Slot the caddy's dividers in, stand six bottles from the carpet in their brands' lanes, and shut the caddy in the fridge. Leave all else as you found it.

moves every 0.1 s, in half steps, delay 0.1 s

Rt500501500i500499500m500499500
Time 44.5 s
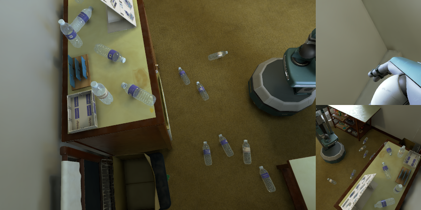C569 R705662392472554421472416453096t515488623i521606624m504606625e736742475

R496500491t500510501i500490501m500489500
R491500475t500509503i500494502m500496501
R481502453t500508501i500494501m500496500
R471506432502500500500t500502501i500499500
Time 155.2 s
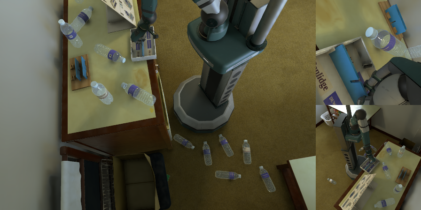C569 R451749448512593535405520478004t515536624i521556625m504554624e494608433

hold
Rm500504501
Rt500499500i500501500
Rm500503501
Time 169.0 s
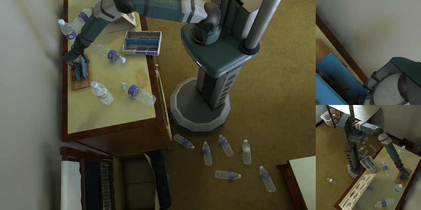C569 R351747415486598515402489482000t515539624i521553625m504554626e456645415

R500476500
R502464502
R510446505
R523436510500502502500
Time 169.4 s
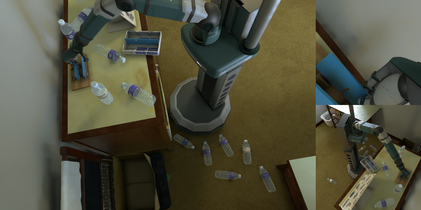C569 R352741416486598516402489482000t516539624i521553625m504553626e459639415

R544430518500502504500
R564434525500504502500
R585448529500506500500
R597464534498508500500
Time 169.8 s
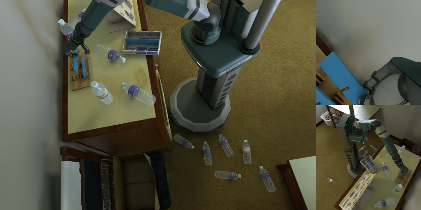C569 R362727420484597516402486484000t516539624i521553625m504553625e470622417

R605478537498510498500
R609490537498510496500
R612498539498512496500
R612502539498512496500
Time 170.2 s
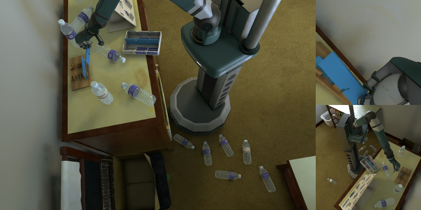C569 R385723427485598516401486492000t516539624i521553625m504553625e483609419

R612506539498514496500
R612510539496516496500
R612512539496516496500
R610512539496518496500
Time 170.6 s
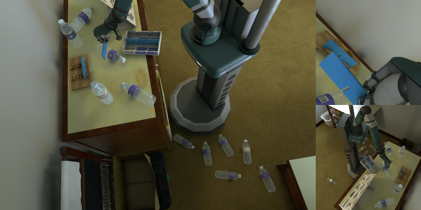C569 R410724435488598515401487503000t516539625i521554625m504553625e495601421

R601512536498518498500
R589510533498516498500
R564508525498512496500
R542506519500508496500
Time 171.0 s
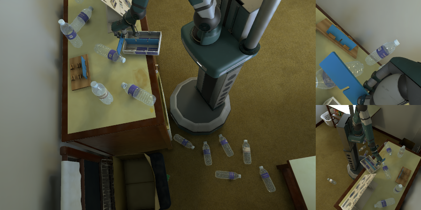C569 R430726442490599514402488515000t516539625i521554625m504553625e502598423

R519504510500504498500
R506502505
hold
hold
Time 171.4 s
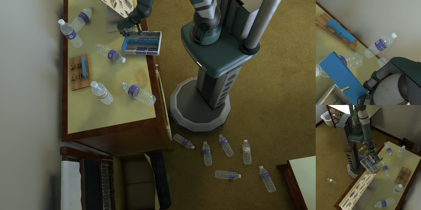C569 R434727443491599513402489517000t516539625i521554625m504553625e503598423

hold
hold
B496500500
B484500500
B468500500
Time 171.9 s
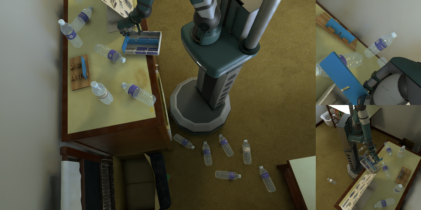C569 R435727444492599514402489517000t516539625i521554625m504553625e506598425

B455500500
B450500500
B452500500
B460500500
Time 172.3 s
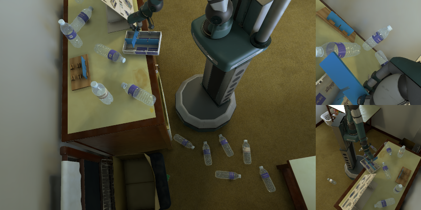C569 R452726454491599513402489517000t516539625i521554625m504553625e523598435

B474500500
hold
hold
Rm500496498
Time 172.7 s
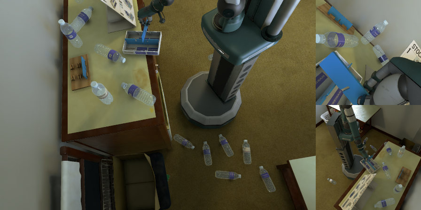C569 R460726458491599513402489517000t516539625i521554625m504553625e529598438

hold
hold
hold
hold
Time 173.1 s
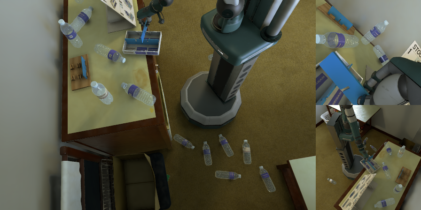C569 R460726458491599513402489517000t516539624i521554625m504553625e529598438

R500506498502498498500
R502514496502494498500
R497524492504492496500
R495532490505490492500
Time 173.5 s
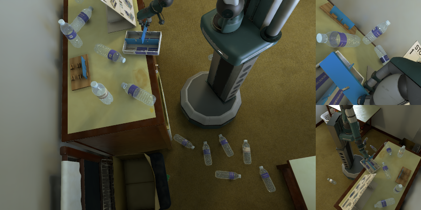C569 R460729457492599515402490515000t516539625i521554625m504553625e526599438

R499528492503490492500
R501518494504494496500
R500508496
R500504498500498500500
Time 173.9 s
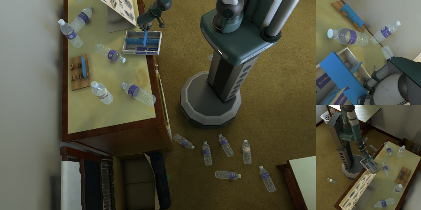C569 R460734456496598517401494508000t516539624i521554625m504553625e522601439

hold
hold
R500502500
R500504500
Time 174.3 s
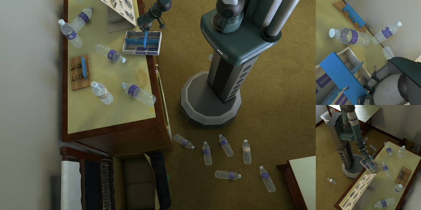C569 R460734456496598517400494508000t516539624i521554625m504553625e521601439

R500510500
R502514502500502500500
R502514502
R500514500
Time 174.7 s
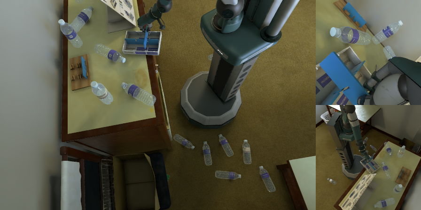C569 R460737456496598517401495509000t516539624i521554625m504553625e519603440

R500512500500500500500
R500508500
hold
hold
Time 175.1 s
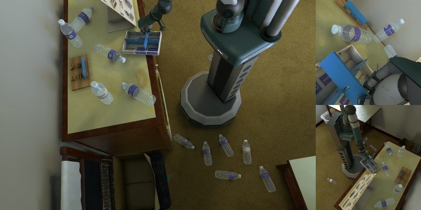C569 R460739456496598517401495509000t516539624i521554625m504553625e517604441

hold
R500504498
R500506498500498500500
R500510498
R500516498
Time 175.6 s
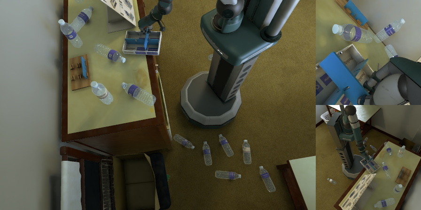C569 R460740456496598517400495508000t516539624i521554625m504553625e516605441

R500520500
R500524500
R500528500
R500530500
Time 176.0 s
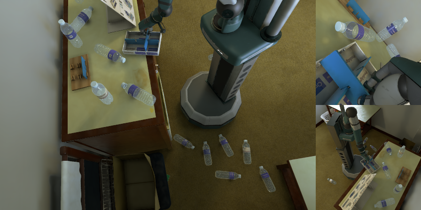C569 R460745456496598517400495508000t516539624i521554625m504553625e511609442

R500524500
R500516500
R500508500
hold
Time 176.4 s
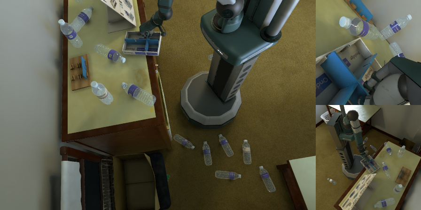C569 R460749456496598517400495508000t516539624i521554625m504553625e507612443

hold
Rt500506498i500496498m500498499
Rt500501500i500500501m500499500
Rt500498500i500502500m500502500
Rt500496500i500504500m500504500
Rt500490499i500514500m500510500
Rt500489500i500512500m500511500
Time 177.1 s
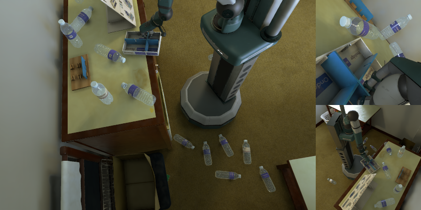C569 R460749456496598517400495508005t516536625i522556625m504556625e507612443

Rt500493500i500507500
hold
hold
Rt500501500
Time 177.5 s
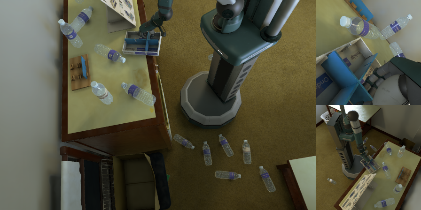C569 R460749456496598517400495508023t516528625i522566625m504566625e507612443

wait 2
R500490500
R498480500
R488468495500498500500
R473460490500496500500
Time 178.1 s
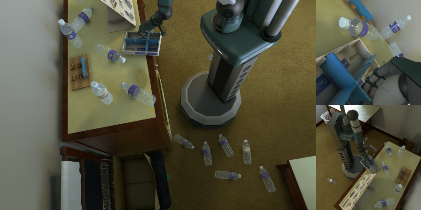C569 R459746456496598517400495508022t516528625i522566625m504566625e510609442

R451456484500492502500
R428458476500490502500
R409466469500488502500
R397476466498488502500
